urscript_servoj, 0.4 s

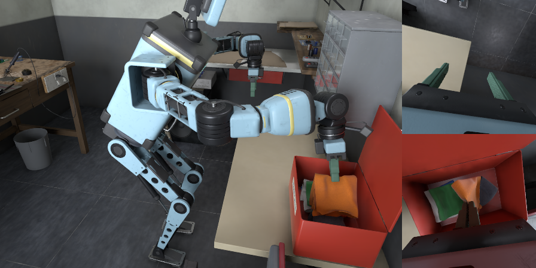R joints 121 49 -84 76 -107 88 27, 652 -407 160, 24 -18 -96, -2 -98 18, 3. L joints 116 64 -78 137 90 -96 72, 378 257 149, 6 0 -100, 0 100 0, 91. Torso joints 338. Base. Camera 430 -1146 672, -19 85 -49, 97 22 0
servoj([2.1168, 0.8550, -1.4665, 1.3301, -1.8674, 1.5302, 0.4680]) # right
rq_move(248) # right
servoj([2.0270, 1.1232, -1.3589, 2.3935, 1.5742, -1.6679, 1.2631]) # left
rq_move(45) # left
set_torso([0.338])
set_base([0.000, 0.000, 0.0000])

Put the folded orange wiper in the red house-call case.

servoj([2.1093, 0.8332, -1.4741, 1.3348, -1.7932, 1.5010, 0.5034]) # right
rq_move(255) # right
servoj([2.0290, 1.1235, -1.3572, 2.3941, 1.5766, -1.6691, 1.2635]) # left
